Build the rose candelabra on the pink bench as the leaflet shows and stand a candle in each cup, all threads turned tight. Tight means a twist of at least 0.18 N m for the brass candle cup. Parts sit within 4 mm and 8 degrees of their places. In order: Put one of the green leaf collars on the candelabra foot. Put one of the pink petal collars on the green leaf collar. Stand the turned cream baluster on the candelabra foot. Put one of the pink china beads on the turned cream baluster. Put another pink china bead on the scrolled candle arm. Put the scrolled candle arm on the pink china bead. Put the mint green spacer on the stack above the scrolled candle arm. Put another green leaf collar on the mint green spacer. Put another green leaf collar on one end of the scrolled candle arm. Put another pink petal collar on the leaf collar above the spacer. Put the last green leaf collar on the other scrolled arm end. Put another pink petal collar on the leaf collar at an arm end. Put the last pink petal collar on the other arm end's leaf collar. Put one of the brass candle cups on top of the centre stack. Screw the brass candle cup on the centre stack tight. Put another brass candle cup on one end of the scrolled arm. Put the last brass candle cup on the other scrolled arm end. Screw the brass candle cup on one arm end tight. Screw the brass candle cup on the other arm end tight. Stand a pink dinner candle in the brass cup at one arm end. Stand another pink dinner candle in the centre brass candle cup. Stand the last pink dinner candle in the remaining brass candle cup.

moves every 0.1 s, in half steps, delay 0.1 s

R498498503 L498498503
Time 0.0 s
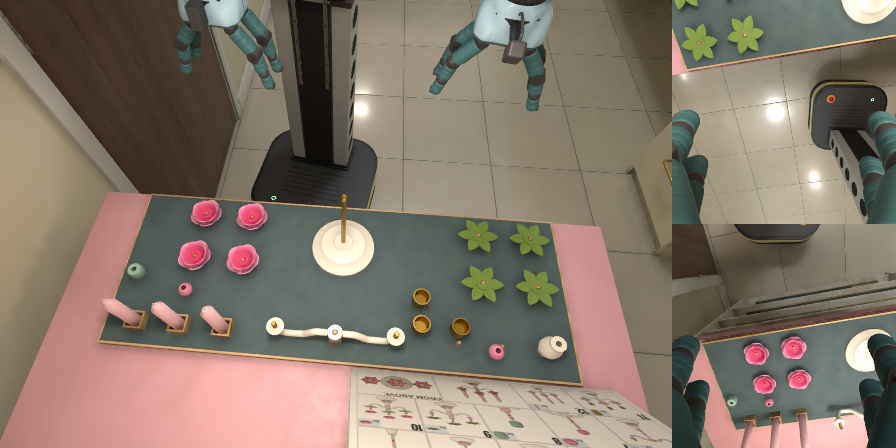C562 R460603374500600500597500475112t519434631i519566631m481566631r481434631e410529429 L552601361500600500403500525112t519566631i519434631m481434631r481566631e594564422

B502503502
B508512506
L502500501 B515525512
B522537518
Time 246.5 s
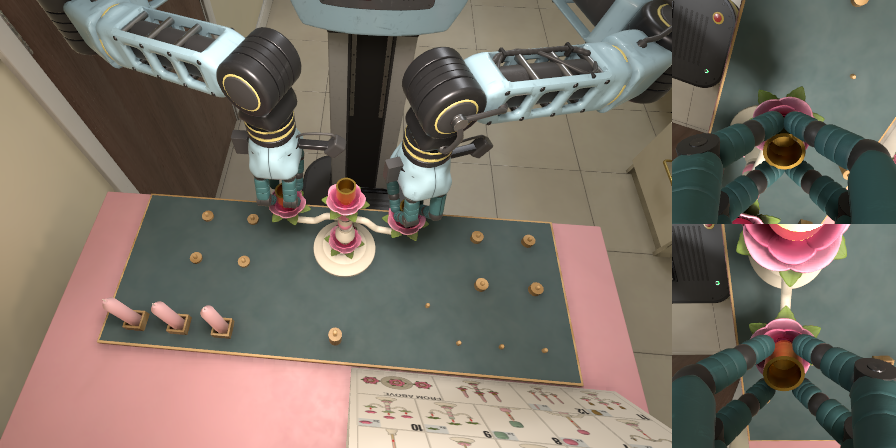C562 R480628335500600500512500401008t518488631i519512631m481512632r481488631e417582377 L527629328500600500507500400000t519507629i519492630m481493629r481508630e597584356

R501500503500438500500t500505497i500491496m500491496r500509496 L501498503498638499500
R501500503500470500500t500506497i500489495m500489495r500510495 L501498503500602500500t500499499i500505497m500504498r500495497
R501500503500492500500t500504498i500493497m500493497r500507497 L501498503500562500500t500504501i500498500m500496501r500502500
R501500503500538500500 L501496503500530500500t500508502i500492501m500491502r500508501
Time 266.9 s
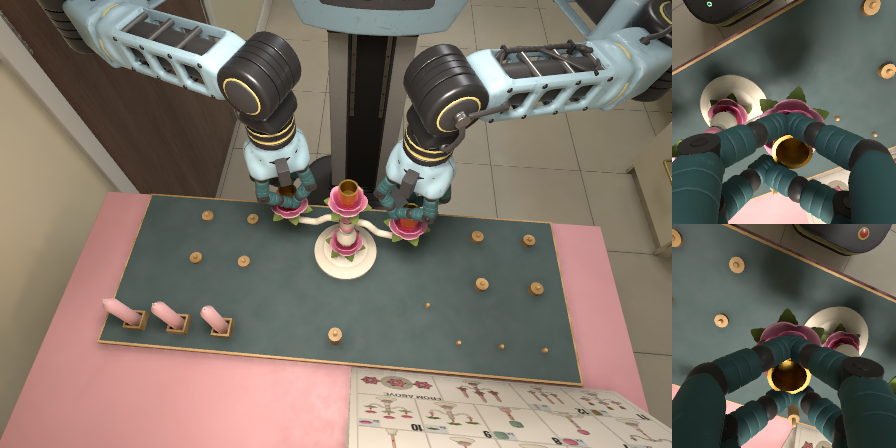C562 R480629334500600500595500530000t519500626i519506631m481509632r481501626e417581378 L527629327499600499585500448000t518506628i519496627m481487631r481494619e597583357

L500510507501518498500t500482491i500525484
L500510507501552498500m500532480
L500510507501566498500
L500510507501550498500t500482490i500526483m500532479r500485493
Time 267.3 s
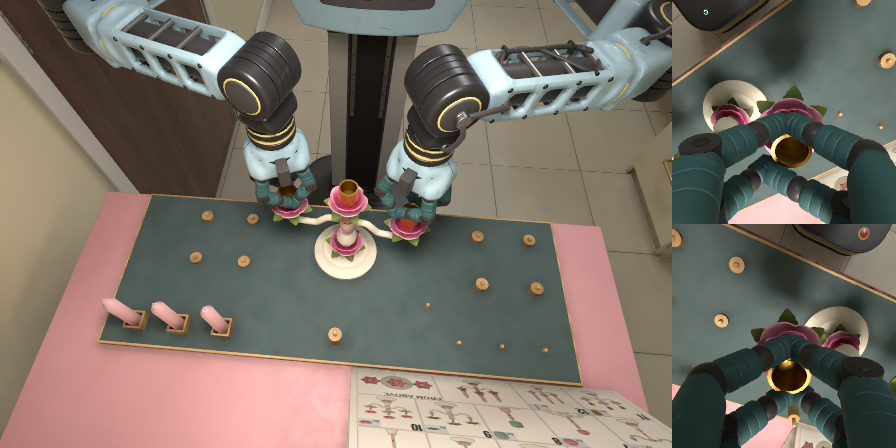C562 R480629334500600500595500530000t519500626i519506631m481509632r481501626e417581378 L527629327499600499573500431000t519505628i519496628m481487631r481494620e597583357

hold
Lt500481490i500527483m500534479r500484493
hold
L504504505501500498500t500500502i500499503m500507499r500511510
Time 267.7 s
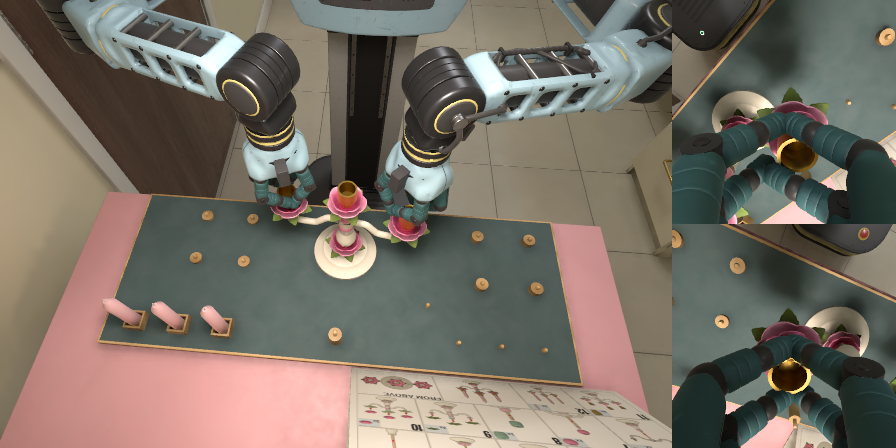C562 R480630334500600500595500530000t519500626i519506631m481509632r481501626e417581378 L526629327499600499565500424000t518506629i519496628m481485632r481492622e597584356

L504504505501506498500t500499502m500508499
L504504505501534498500i500500502m500509498
L505508503501562498500t500497500m500511498r500511507
L504508501501558498500t500493496i500510495m500517493r500502502
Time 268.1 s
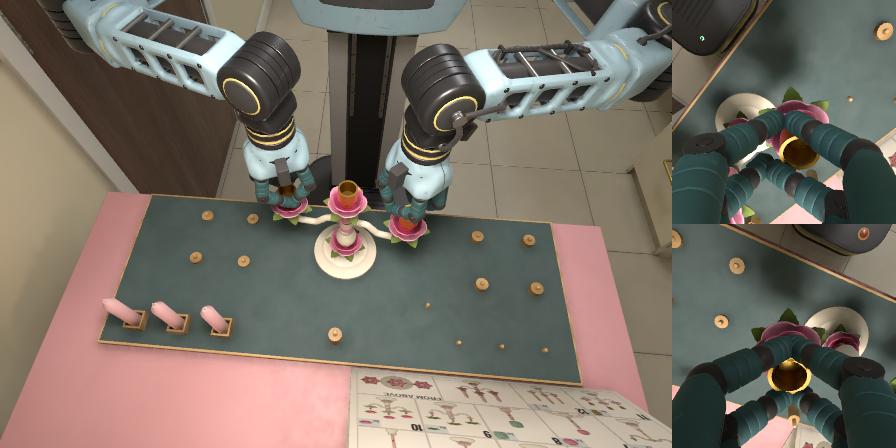C562 R480630335500600500595500530000t519500626i519506631m481508632r481501627e417581377 L526629328499600500552500415000t519507632i519493632m481486634r481495626e597584356

Lt500484492i500523487m500529485r500489494
Lt500478486i500533477m500539474r500479485
Li500533476r500478484
Lt499479487m500538474
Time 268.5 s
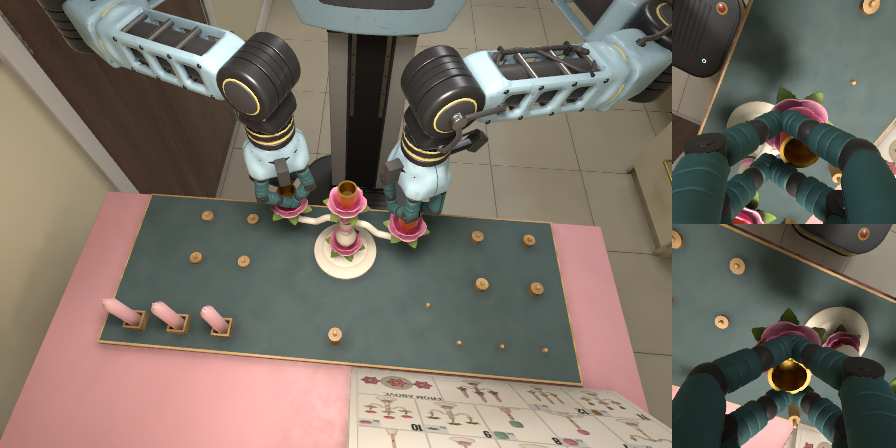C562 R480630335500600500595500530000t519500626i519506631m481507632r481501627e417581377 L526629328500600500538500408000t520504630i519494631m481488633r481495625e597584356

L502500501500500500500r500479485
R502498501500500500500
hold
R502498501 L503500502
hold
L503500502500510500500
L502500501500542500500
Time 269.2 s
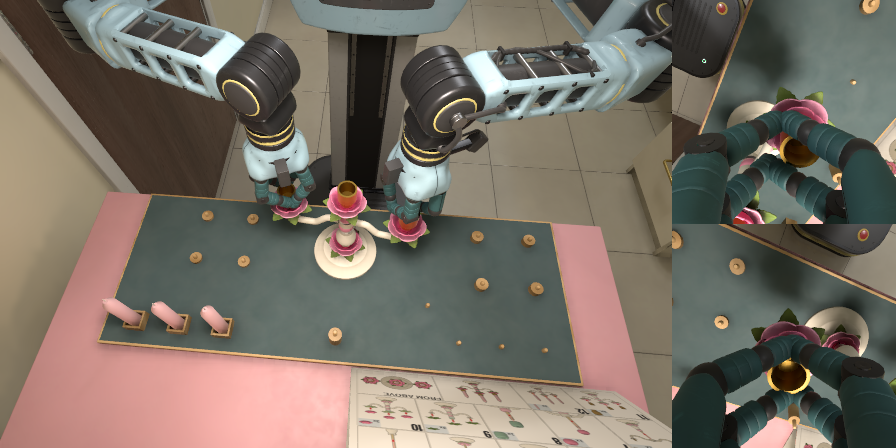C562 R480630335500600501595500530000t520500626i519506631m481508632r481501627e417581377 L526629328500600500537500407000t519504630i519494631m481488633r481495626e597584356

L502500501500564500500
L502500501500556500500
hold
hold
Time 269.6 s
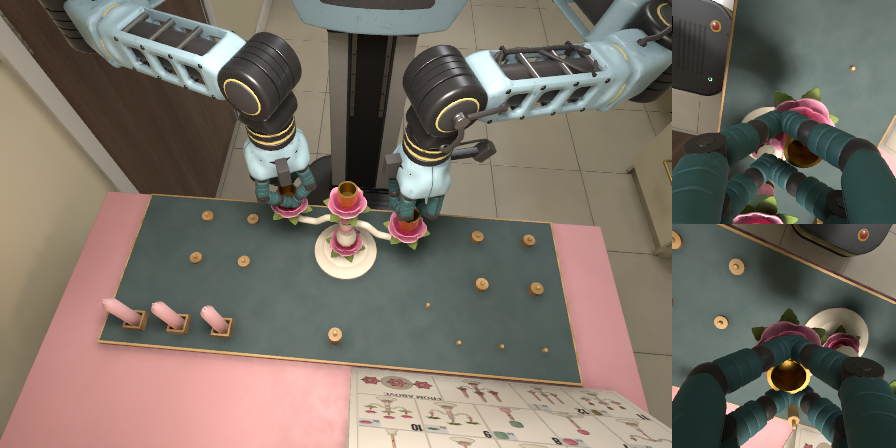C562 R480630335500600501595500530000t520500626i519506631m481508632r481501627e417581377 L527629328500600500510500401000t519504630i519494631m481488633r481495626e597584356

hold
hold
L496500499500536500500
L496500499500564500500
